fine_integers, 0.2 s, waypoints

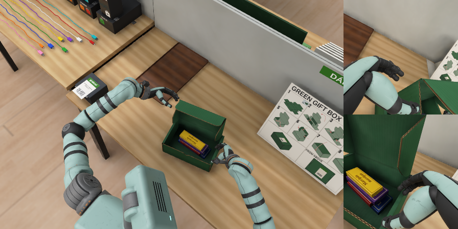R 536 -49 103, -14 56 -82, 98 18 -5, 56, tips 13 5 104, 18 73 105, 3 74 105. L 606 208 214, -4 -95 -31, -92 -9 39, 56, tips 13 -5 104, 18 -74 105, 3 -74 105. Base. Camera -36 -206 1356, 44 29 -85, 54 -84 -1
53606,-4867,10319,-16858,-19824,-4765,5597,1296,528,10436,1796,7334,10531,339,7435,10506,60594,20760,21391,16268,-10936,7474,5625,1289,-494,10426,1817,-7352,10533,313,-7406,10525,0,0,0

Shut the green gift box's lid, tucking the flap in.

53521,-4821,10130,-16838,-19802,-4715,5716,1292,516,10433,1791,7399,10530,273,7617,10611,60723,20619,22612,16490,-10033,6197,5636,1274,-409,10444,1781,-7397,10504,316,-7443,10514,3,8,1
